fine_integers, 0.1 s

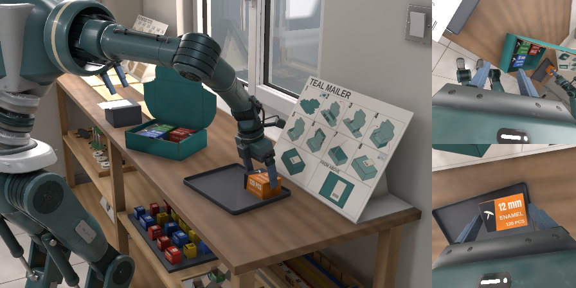R 353 -530 51, 23 -11 -97, -38 -92 2, 98. L 473 123 175, 2 -51 -86, 5 -86 51, 58. Base. Camera -821 -1225 669, 76 55 -36, 58 -81 -1
35291,-52984,5138,29934,-5884,3845,9820,47338,12299,17501,26056,794,112,5794,0,0,0

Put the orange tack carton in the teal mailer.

35286,-52983,5150,29931,-5881,3845,9520,47316,12298,17489,26053,794,117,5794,-2,0,0
